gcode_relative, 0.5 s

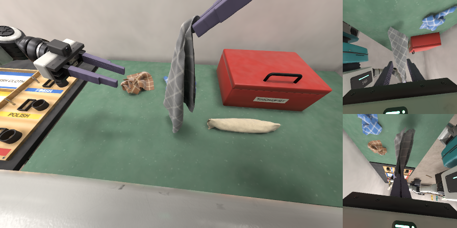R 423 -22 1179, 2 77 -64, -100 2 0, 2. L 426 200 1044, -1 -95 -30, 100 -1 0, 50. Base. Head 6 54. Camera 142 7 1270, 58 6 -81, 10 -99 0

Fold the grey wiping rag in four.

T1 G91 G1 X0.0 Y0.0 Z0.0 A0.0 B0.0 C0.0 S0.0
